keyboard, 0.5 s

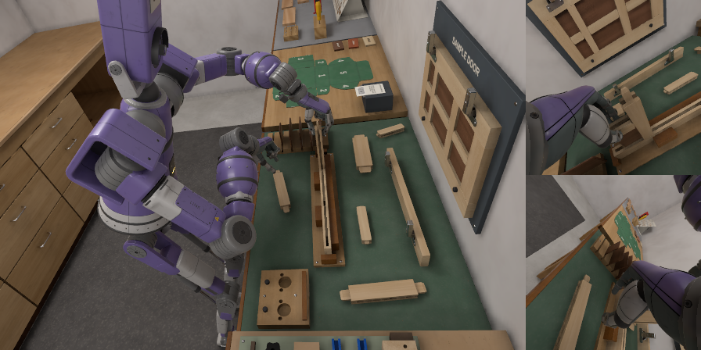R -110 783 910, 42 91 -8, 20 -1 98, 25, tips 15 19 124, 15 74 125, 6 43 74, -10 40 66. L 55 726 980, -6 99 -11, -99 -5 10, 14, tips 16 -32 124, 24 -61 125, 6 -61 125, -10 -43 56. Base. Camera 908, -13 67 73, 98 19 0

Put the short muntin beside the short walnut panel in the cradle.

L> f7 i1 x14
